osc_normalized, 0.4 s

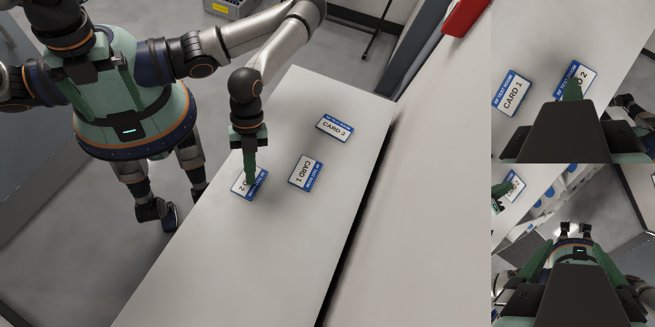R 280 47 219, 0 0 -100, 0 -100 0, 80. L 392 281 19, 44 -6 -90, -17 -99 -2, 0. Camera 668 188 607, -47 14 -87, 27 96 0

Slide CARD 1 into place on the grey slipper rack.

[0.000, 0.000, 0.000, 0.000, 0.000, 0.000, -1.00, -0.010, 0.016, 0.126, 0.002, 0.008, 0.086, 0.96]
